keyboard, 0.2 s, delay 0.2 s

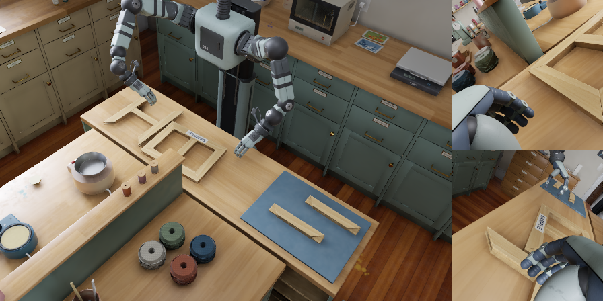R -284 1219 1446, 27 94 19, 76 -9 -64, 47, tips 12 9 104, 17 69 105, 4 70 105, -10 69 102. L 138 1232 1156, -30 95 13, 63 10 77, 49, tips 13 -9 104, 18 -70 105, 4 -70 105, -10 -70 102. Base. Camera 1303, 4 73 68, 100 -6 0

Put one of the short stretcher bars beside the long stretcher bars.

R> a1 f1 w1 L> a1 B 1 58 -0.1
